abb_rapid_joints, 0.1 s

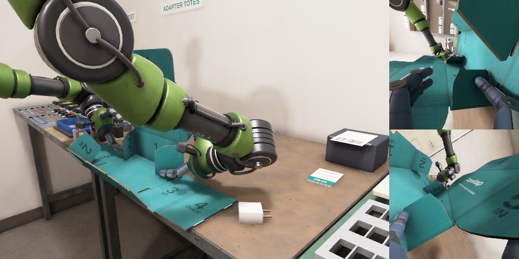R joints 16 17 46 53 -96 -97, 504 -112 95, 16 98 12, 40 -18 90, 126, tips 0 -90 135, 12 103 128, -12 102 129. L joints 10 7 70 40 -87 -107, 480 83 82, -2 -99 -17, 1 17 -99, 79, tips 0 49 145, 12 -48 146, -12 -48 146. Torso joints 747. Base. Camera 49 -602 299, 71 66 -26, 67 -74 -3
T_ROB_R: MoveAbsJ [16.4,17.0,45.9,52.8,-96.2,-97.0], vmax, fine, tool0;
T_ROB_R: g_MoveTo 126.1;
T_ROB_R: Set_thumb [0.0,-90.2,134.5];
T_ROB_R: Set_index [11.5,103.0,128.0];
T_ROB_R: Set_middle [-11.5,101.9,128.8];
T_ROB_L: MoveAbsJ [9.9,7.3,70.1,39.5,-87.3,-107.1], vmax, fine, tool0;
T_ROB_L: g_MoveTo 79.4;
T_ROB_L: Set_thumb [0.0,48.8,145.5];
T_ROB_L: Set_index [11.5,-47.7,146.4];
T_ROB_L: Set_middle [-11.5,-47.7,146.4];
Set_torso [746.7];
Set_base [0.0,0.0,0.0];

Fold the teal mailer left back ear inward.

T_ROB_R: MoveAbsJ [16.4,16.6,45.9,52.5,-95.0,-98.1], vmax, fine, tool0;
T_ROB_R: Set_thumb [0.0,-110.2,116.5];
T_ROB_R: Set_index [11.5,104.3,126.0];
T_ROB_R: Set_middle [-11.5,102.5,128.3];
T_ROB_L: MoveAbsJ [11.1,8.1,69.3,38.5,-89.8,-109.8], vmax, fine, tool0;
T_ROB_L: Set_thumb [0.0,48.5,145.5];
T_ROB_L: Set_index [11.5,-48.0,146.4];
T_ROB_L: Set_middle [-11.5,-48.0,146.4];
